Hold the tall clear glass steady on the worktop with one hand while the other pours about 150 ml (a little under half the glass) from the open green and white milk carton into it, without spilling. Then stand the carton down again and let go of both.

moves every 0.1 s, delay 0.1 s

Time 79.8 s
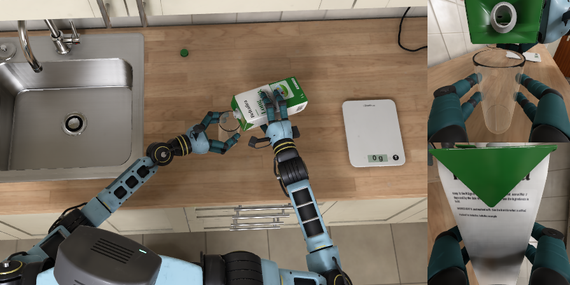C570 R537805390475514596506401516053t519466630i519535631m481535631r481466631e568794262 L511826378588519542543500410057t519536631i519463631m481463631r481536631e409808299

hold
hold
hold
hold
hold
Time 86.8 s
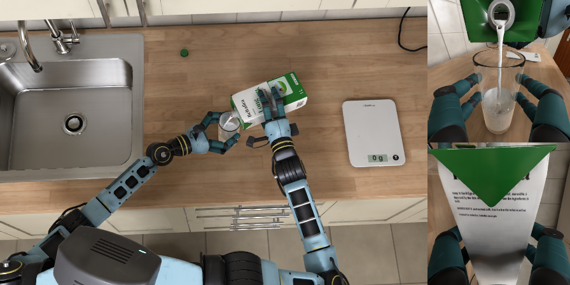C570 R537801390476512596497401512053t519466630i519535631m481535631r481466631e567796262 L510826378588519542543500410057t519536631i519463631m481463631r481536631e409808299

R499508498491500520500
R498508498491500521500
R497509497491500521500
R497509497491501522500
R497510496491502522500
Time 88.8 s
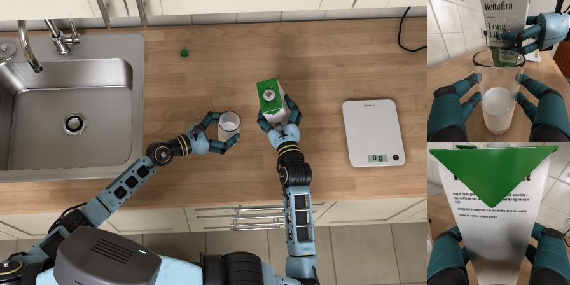C570 R545810389485518597594473519053t519467630i519535631m481535631r481466631e550811260 L510826378588519542543500410057t519536631i519463631m481463631r481536631e409808299

R510504505500512519500
R511504505500511517500
R511506505501511514500
R511509504501510511500
R511512503501508508500
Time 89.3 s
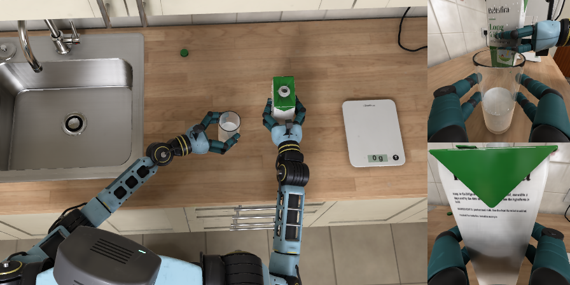C570 R549813392496516599600495505053t519467630i519535631m481535631r481466631e539817263 L510826378588519542543500410057t519536631i519463631m481463631r481536631e409808299

R512515501500507505500
R510518499500506503500
R509519498500505501500
R506519497
R504517496500503500500
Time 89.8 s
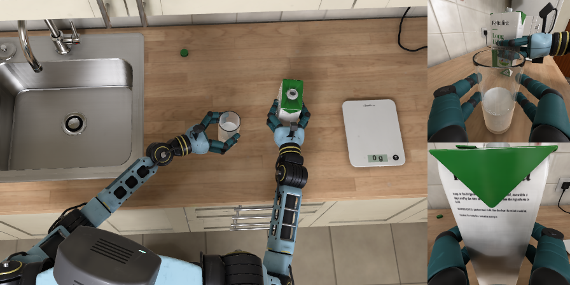C570 R554820392503516599600500497053t519467630i519535631m481535631r481466631e536818263 L510826378588519542543500410057t519536631i519463631m481463631r481536631e409808299

R502513496
R500509497500501500500
hold
hold
hold
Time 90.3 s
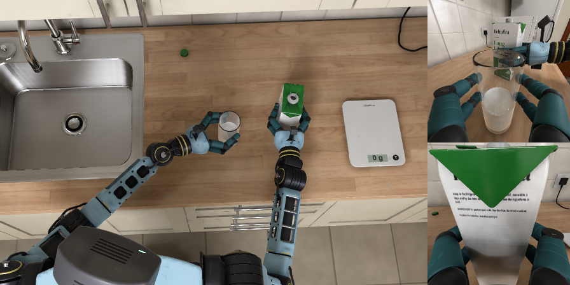C570 R554824392504516599600500496053t519467630i519535631m481535631r481466631e536818262 L510826378588519542543500410057t519536631i519463631m481463631r481536631e409808299

hold
R499500499t500513498i500479496m500479496r500520496 Lt500498500i500503500m500503500r500497500
Rt500499500i500499500m500499500r500499500 Lt500499500i500501500m500501500r500499500
Rt500498500i500502500m500502500r500498500 Lt500502500i500498500m500498500r500502500
Rt500496500i500504500m500504500r500496500 Lt500504500i500496500m500496500r500504500
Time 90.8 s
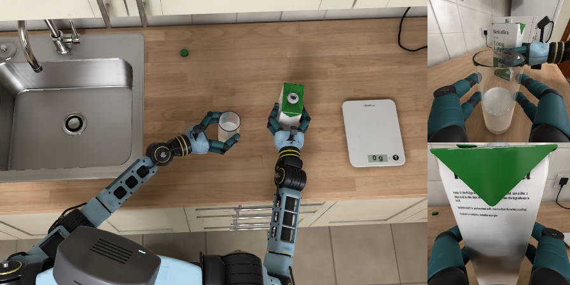C570 R555824392504516599600500496057t519464630i519538631m481537631r481463631e537818262 L510826378588519542543500410059t519537631i519462631m481462631r481537631e409808299

Rt500490500i500509500m500509500r500491500 Lt500511500i500489500m500489500r500511500
Rt500476500i500523499m500523499r500477499 Lt500521500i500479500m500479500r500522500
Rt500481501i500518500m500518500r500481500 Lm500482500r500519500
Rt500490500i500511500r500488500 Li500489499m500489499r500512499
Rm500503500
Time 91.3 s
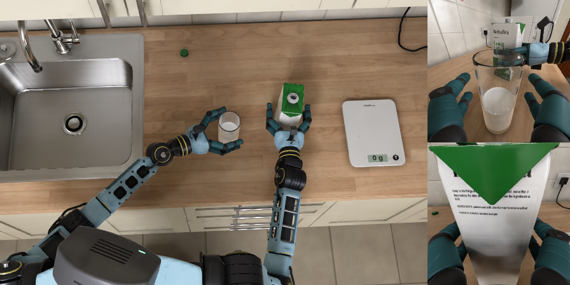C570 R554825392504516599600500496099t519442631i519557631m481557631r481443631e537818262 L510826378588519542543500410100t519559631i519442632m481442632r481558631e410808299

hold
Ri500499500
hold
hold
hold
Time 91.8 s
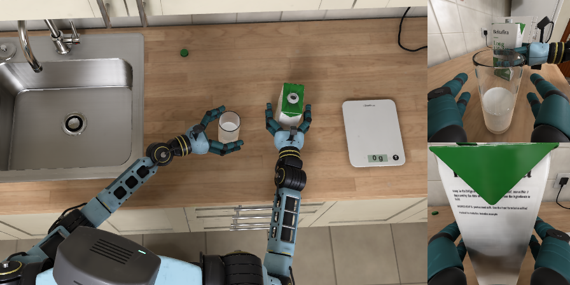C570 R554825392504516599600500496098t519443631i519557631m481558631r481442631e537818262 L510826378588519542543500410102t519559631i519441631m481441631r481559631e410808299

R499499497 L497498498
R498498493 L494498496
R498496485 L486496492
R498494475 L477493488
R497490464 L467489483
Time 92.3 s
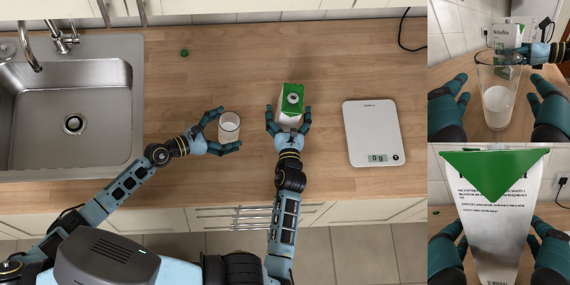C570 R554824389504516599600500496098t519443631i519557631m481558631r481442631e536817259 L507825377588519543543500410102t519559631i519441631m481441631r481559631e406810297

R497487454 L459484479
R496481449e494490453 L455479477e459514478
R497476449e494487453 L455474477e461511477
R497474457e494487461 L461473480
R498477468e496490472 L471476485
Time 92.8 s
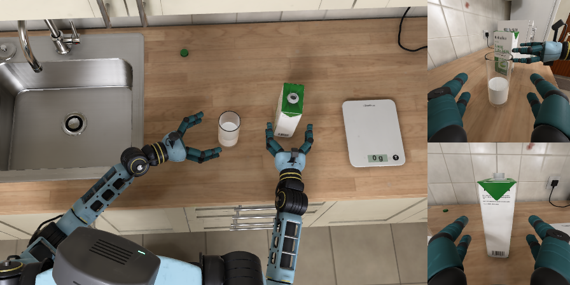C570 R553817371504516599600500496098t519443631i519557631m481558631r481442631e534814242 L491818369588519543544500410102t519559631i519441631m481441631r481559631e391815290

R499483480 L482482491
R499489490
L496494498
hold
hold
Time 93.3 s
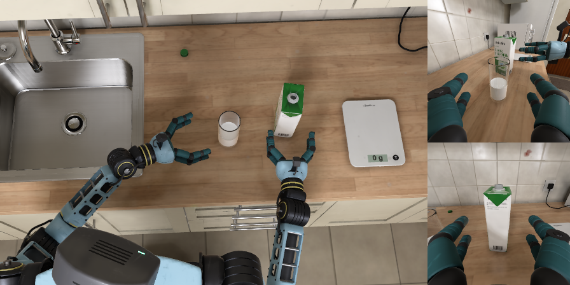C570 R553813366504516599600500496098t519443631i519557631m481558631r481442631e533812238 L487813367588519543543500410102t519559631i519441631m481441631r481559631e387815288

L499499498
hold
hold
hold
hold
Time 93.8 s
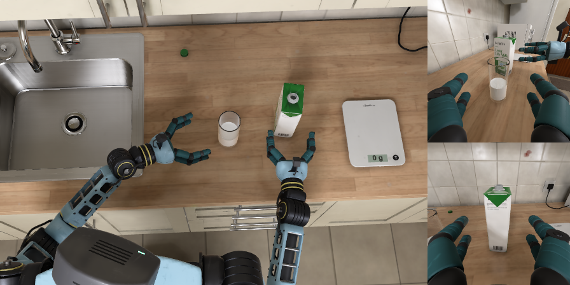C570 R553813366504516599600500496098t519443631i519557631m481558631r481442631e533812238 L487813367588519542543500410102t519559631i519441631m481441631r481559631e387816288

hold
hold
hold
hold
hold
